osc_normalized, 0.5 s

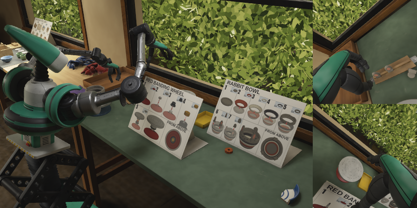R 581 -290 1152, 1 0 -100, 99 -12 1, 96, tips 15 -22 117, 21 117 119, 4 116 119, -13 117 115, -29 114 95. L 629 137 938, -1 1 -100, -100 5 1, 30, tips 15 -24 125, 24 -69 125, 6 -68 125, -10 -40 66, -21 -39 60. Base. Camera -593 -1348 1713, 65 61 -45, 66 -75 -6

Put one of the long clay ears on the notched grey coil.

[0.000, 0.000, 0.000, 0.000, 0.000, 0.000, -1.00, 0.000, 0.000, 0.000, 0.000, 0.000, 0.000, 0.000, 0.000, 0.000, 0.000, 0.000, 0.000, 0.000, 0.000, 0.000, 0.112, 0.032, -0.235, 0.006, -0.003, -0.082, 0.57, 0.003, -0.037, -0.009, -0.003, 0.020, -0.006, 0.000, 0.020, -0.003, 0.000, 0.000, -0.006, -0.001, 0.000, -0.006, 0.000, 0.000, 0.000]
